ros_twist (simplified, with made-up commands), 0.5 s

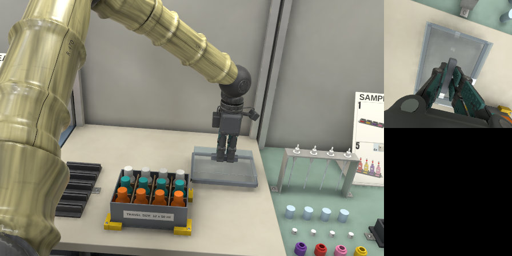R 606 -760 75, 1 -1 -100, -93 38 -1, 16. Camera -192 -316 639, 81 -34 -47, -35 -93 7

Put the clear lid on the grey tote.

twist: {linear: {x: -0.023, y: 0.058, z: 0.185}, angular: {x: 0.00, y: 0.00, z: 0.00}}
gripper: {position: 0.001}
